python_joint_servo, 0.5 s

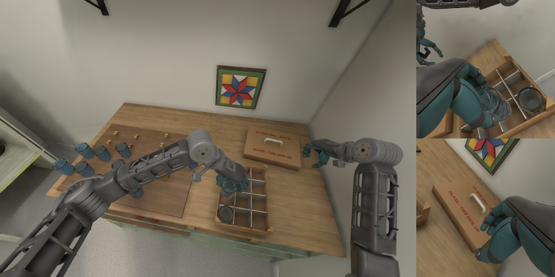R joints 40 19 -4 83 33 -87 -19, 665 -299 1035, 0 0 -100, 92 40 0, 34, tips 15 22 124, 23 71 125, 6 71 125, -10 41 67. L joints 56 29 -58 102 78 -75 -26, 479 -2 1032, 0 1 -100, -6 100 1, 46, tips 15 -14 124, 23 -76 125, 6 -76 125, -10 -43 56. Torso joints 413. Base. Camera 235 19 1573, 62 16 -76, 24 -97 0
right.servo_j([0.696, 0.336, -0.073, 1.442, 0.583, -1.513, -0.327])
right.gripper.move(0.034)
right.move_thumb(0.015, 0.022, 0.124)
right.move_index(0.023, 0.071, 0.125)
right.move_middle(0.006, 0.071, 0.125)
right.move_ring(-0.010, 0.041, 0.067)
left.servo_j([0.972, 0.502, -1.007, 1.776, 1.369, -1.308, -0.452])
left.gripper.move(0.046)
left.move_thumb(0.015, -0.014, 0.124)
left.move_index(0.023, -0.076, 0.125)
left.move_middle(0.006, -0.076, 0.125)
left.move_ring(-0.010, -0.043, 0.056)
torso.move(0.413)
base.move(0.000, 0.000, 0.000)

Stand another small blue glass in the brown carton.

left.servo_j([0.941, 0.502, -1.022, 1.766, 1.345, -1.276, -0.472])
left.gripper.move(0.031)
left.move_thumb(0.016, -0.029, 0.123)
left.move_index(0.023, -0.069, 0.124)
left.move_middle(0.006, -0.067, 0.123)
left.move_ring(-0.010, -0.042, 0.056)
